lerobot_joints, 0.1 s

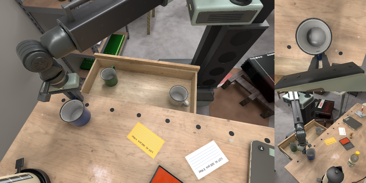R joints -45 330 0 -90 124, 651 600 203, 0 -1 -100, 98 18 0, 13. Torso joints 681. Camera 352 841 710, 8 -48 -87, -100 -6 -7
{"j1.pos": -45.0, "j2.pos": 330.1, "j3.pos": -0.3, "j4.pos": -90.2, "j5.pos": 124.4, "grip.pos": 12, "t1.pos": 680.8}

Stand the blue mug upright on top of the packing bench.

{"j1.pos": -45.0, "j2.pos": 330.2, "j3.pos": 0.0, "j4.pos": -90.1, "j5.pos": 124.4, "grip.pos": 0, "t1.pos": 676.2}
